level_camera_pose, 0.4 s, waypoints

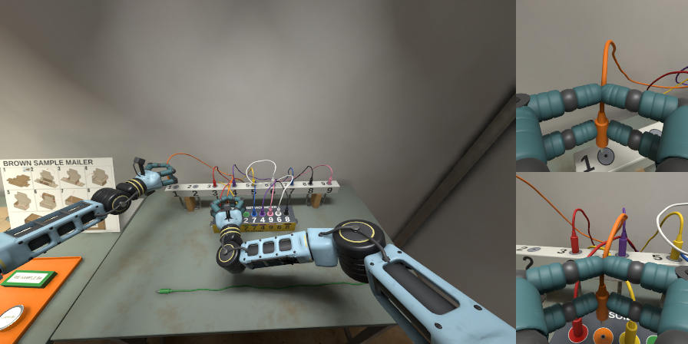R -112 447 452, -20 -4 98, 98 -1 20, 0, tips 19 -5 108, 19 7 108, -19 11 107, -19 -11 107. L -338 382 548, 31 15 94, 95 2 -32, 0, tips 19 5 108, 19 -6 108, -19 -11 107, -19 11 107. Base. Camera 1393, 0 59 81, 100 0 0
R472612363480496598598499520000t500500500i500500500m500500500r500500500 L415595387531515594595502468000t500500500i500500500m500500500r500500500 B500500500

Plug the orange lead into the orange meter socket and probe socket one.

R472617366497497600600499503000t500507494i500487490m500489492r500511492 L417600388533501594594502466000t500492493i500512489m500511492r500489492 B501500500
